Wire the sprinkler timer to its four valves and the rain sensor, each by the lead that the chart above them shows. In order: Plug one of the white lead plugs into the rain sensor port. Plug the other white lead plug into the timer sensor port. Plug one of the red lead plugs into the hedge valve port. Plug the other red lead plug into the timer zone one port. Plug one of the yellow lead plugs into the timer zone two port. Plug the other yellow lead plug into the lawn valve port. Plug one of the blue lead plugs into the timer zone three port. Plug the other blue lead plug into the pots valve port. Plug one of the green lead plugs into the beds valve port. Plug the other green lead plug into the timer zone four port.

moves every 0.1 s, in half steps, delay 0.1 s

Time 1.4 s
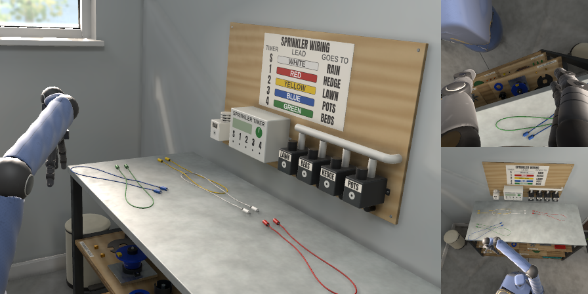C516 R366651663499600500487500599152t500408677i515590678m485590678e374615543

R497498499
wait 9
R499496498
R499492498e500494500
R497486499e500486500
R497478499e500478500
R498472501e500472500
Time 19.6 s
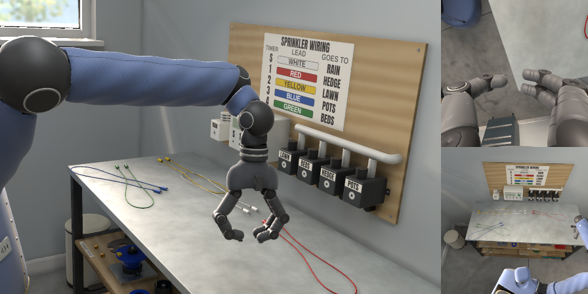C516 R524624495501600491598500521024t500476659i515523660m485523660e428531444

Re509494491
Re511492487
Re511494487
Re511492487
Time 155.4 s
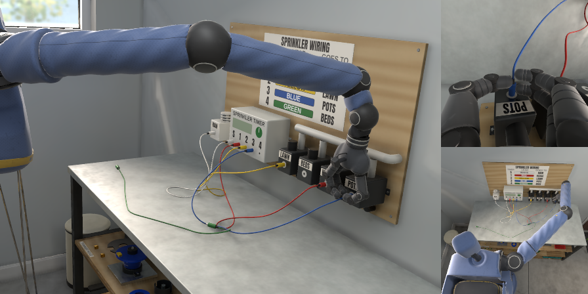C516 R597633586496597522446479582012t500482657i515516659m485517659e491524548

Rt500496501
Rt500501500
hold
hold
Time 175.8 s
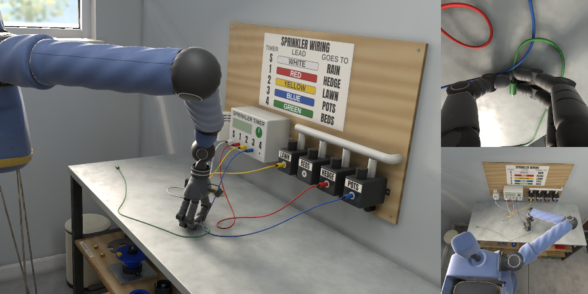C516 R489679625493600504449500414008t500481658i515508659m485515660e487539529

Ri500496501
Ri500496501
Rt500505498i500499499m500497498
R496502502t500512494i500494496m500491495
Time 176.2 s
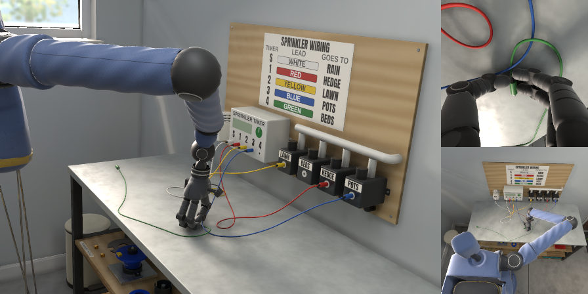C516 R489679625493600504449500414006t500482658i515505659m485515660e487539529

Rt500517490i500489493m500486492
Rt500517490i500488493m500485492
Rm500485493
R498496501t500516491m500485493
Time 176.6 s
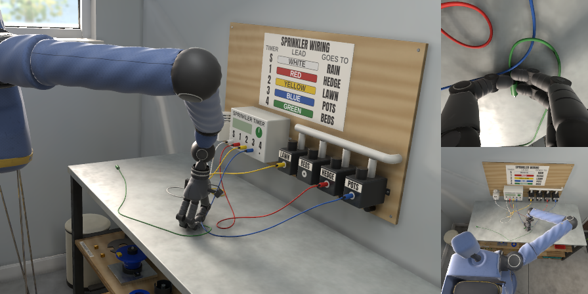C516 R489679625493600504449500414000t500486657i515503658m485514659e487539529

Ri500489494m500484493
R496494500t500515491i500490494m500485493
R496490500t500512494i500492496m500487495
R498486501
R498482501
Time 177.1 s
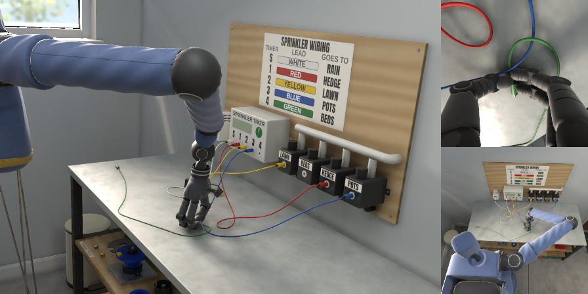C516 R489678625493600504449500414000t500486658i515503659m485514661e487539528

R496474502i500491495
R496464502
R497460499
R497462499
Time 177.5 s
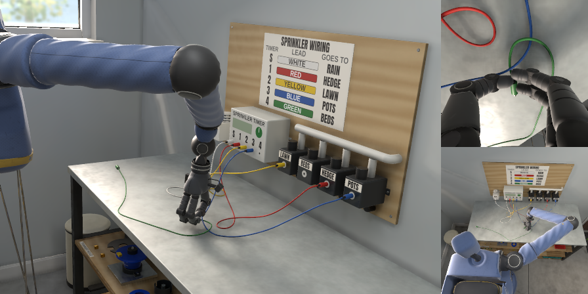C516 R489672625493600504449500414000t500486658i515503659m485514661e486536526

R498470501
R498476501
hold
R496494502
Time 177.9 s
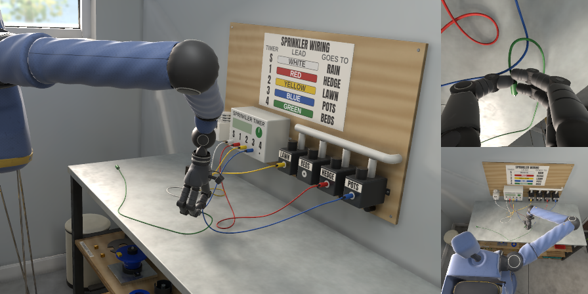C516 R489667625493600504449500414000t500486658i515503659m485514661e485534525

hold
hold
hold
R497470499
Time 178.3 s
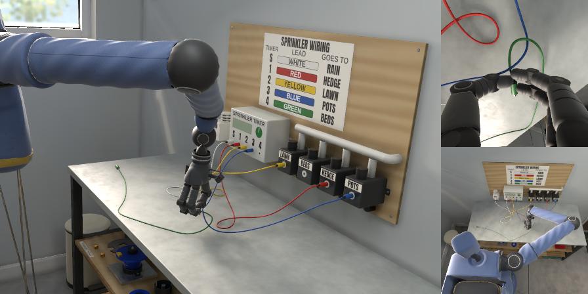C516 R489667625493600504449500414000t500486658i515503659m485514661e485534525

R497440499e491474487
R496414500t500514492i500490494m500486493e487462480
R496402502t500515491i500489493m500484492e486460478
R496392502t500517489i500488492m500483491e485458481
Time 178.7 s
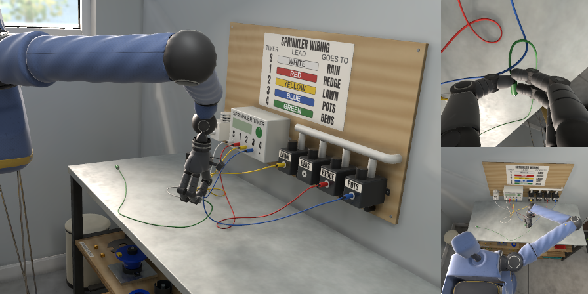C516 R489651625493600505449501414000t500486658i515502659m485514661e482527521

R498392501498502501500t500518488i500487491m500482490e486460485
R506396499496514502500e487462489
R518404500497530504500e488462495
R536426500496546505500e490450503
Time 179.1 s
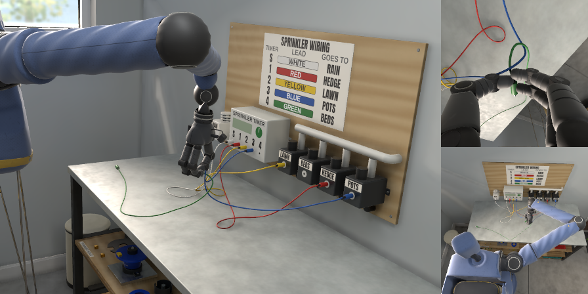C516 R491629625493600505440500420000t500486658i515502659m485514661e479518518

R553450498496556505500e494464505
R563472497496562505500e500488509
R566492493496562505500e505504509
R563500492496562505500
